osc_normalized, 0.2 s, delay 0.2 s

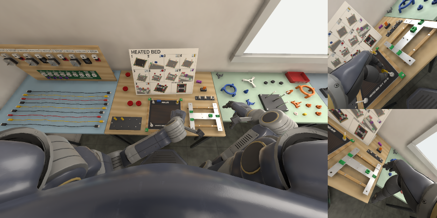R 323 -342 151, 0 0 -100, 100 0 0, 96, tips 15 -12 123, 21 106 124, 4 106 125, -13 107 122, -28 104 102. L 316 -92 80, 1 -1 -100, -96 28 -1, 1, tips 15 -35 125, 16 -56 126, 7 -44 64, -10 -42 58, -22 -41 52. Base. Head 0 63. Camera 95 -1 684, 45 0 -89, 0 -100 0

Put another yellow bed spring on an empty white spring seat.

[0.000, 0.000, 0.000, 0.000, 0.000, 0.000, -1.00, 0.000, 0.000, 0.000, 0.000, 0.000, 0.000, 0.000, 0.000, 0.000, 0.000, 0.000, 0.000, 0.000, 0.000, 0.000, 0.002, -0.004, -0.060, 0.000, 0.000, 0.000, 1.00, 0.000, 0.000, 0.000, 0.000, 0.000, 0.000, 0.000, 0.000, 0.000, 0.000, 0.000, 0.000, 0.000, 0.000, 0.000, 0.000, 0.000, 0.000, 0.000, 0.000]
